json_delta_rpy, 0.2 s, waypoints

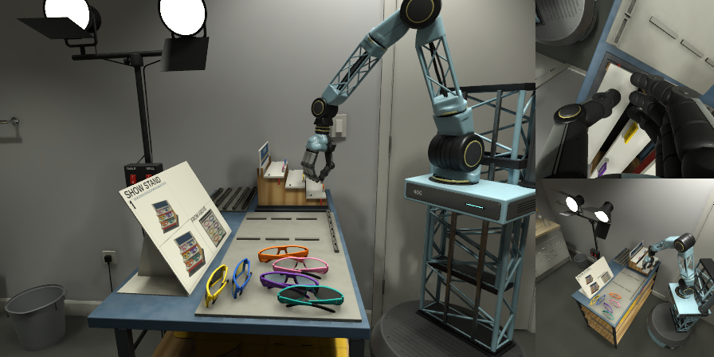R 381 -384 152, 11 -3 -99, 98 -18 11, 12, tips 0 -18 176, 30 17 178, 0 17 178, -30 16 178. Base. Camera 1227 710 452, -47 -85 -22, -87 49 -3

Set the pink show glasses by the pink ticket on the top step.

{"arm": {"position": {"x": 43.4, "y": 47.1, "z": -2.9}, "rotation": {"roll": 0.5, "pitch": -0.1, "yaw": 7.5}, "thumb": {"thumb_x": 0.0, "thumb_y": 0.0, "thumb_z": 0.3}, "index": {"index_x": 0.0, "index_y": 0.0, "index_z": 0.1}, "middle": {"middle_x": 0.0, "middle_y": 0.1, "middle_z": 0.0}, "ring": {"ring_x": 0.0, "ring_y": 0.1, "ring_z": 0.0}}, "base": {"forward": 0.1, "left": 0.0, "turn_left": 0.0}}
